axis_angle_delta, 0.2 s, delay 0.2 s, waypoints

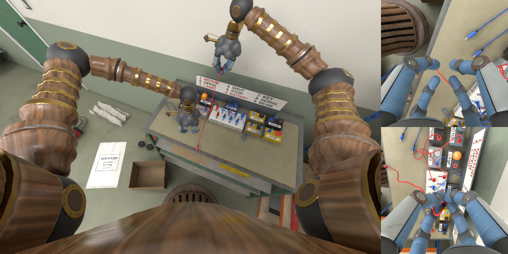R 760 -170 421, 9 6 -99, 47 -88 -1, 6, tips 0 -11 178, 10 1 178, 2 15 180, -16 -2 180. L 518 9 190, -1 0 -100, 70 71 -1, 34, tips 0 27 179, 26 0 179, 0 -27 179, -26 0 179. Base. Head 0 60. Camera 106 -1 918, 50 0 -87, 0 -100 0

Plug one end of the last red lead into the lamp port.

right position: 1.6 -0.3 0.9; rotation: -0.49 -0.29 -0.82 1.5; gripper: 0.0; thumb: 0.0 1.6 -1.0; index: -2.1 -0.1 -1.4; middle: -0.2 -2.6 -1.7; ring: 2.7 0.2 -1.7
left position: 0.0 -0.1 0.0; gripper: 3.5; index: 0.0 0.0 0.0; middle: 0.0 0.0 0.0; ring: -0.2 0.1 0.0
base: 0.0 0.0 0.0
head: 0.1 0.0
